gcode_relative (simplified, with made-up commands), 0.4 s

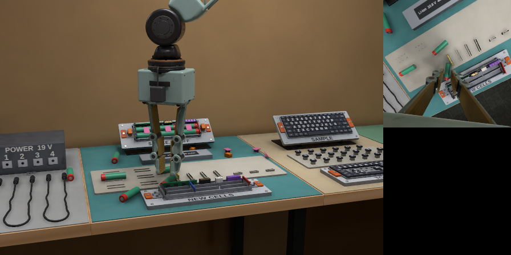R 831 -315 61, 0 0 -100, -80 60 0, 26. Base. Camera 1064 738 421, -26 -93 -24, -96 27 0

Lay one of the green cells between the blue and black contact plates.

G91 G1 X-0.2 Y0.1 Z-17.4
